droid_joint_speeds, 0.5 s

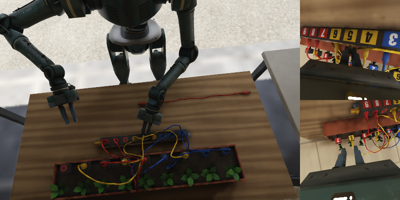R joints 34 76 -55 125 18 -38 64, 503 -288 1019, 84 19 -50, -21 98 0, 24. L joints 20 11 -41 90 0 -42 25, 566 12 884, 79 -36 -50, 41 91 0, 11. Torso joints 471. Base. Camera 752 59 1729, -40 -1 -92, 8 100 -4

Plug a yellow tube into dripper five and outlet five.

[0.00, 0.00, 0.00, 0.00, 0.00, 0.00, 0.00, 0.79, 0.00, 0.00, 0.00, 0.00, 0.00, -0.01, 0.00, 0.78, 0.000, 0.000, 0.000, 0.000]
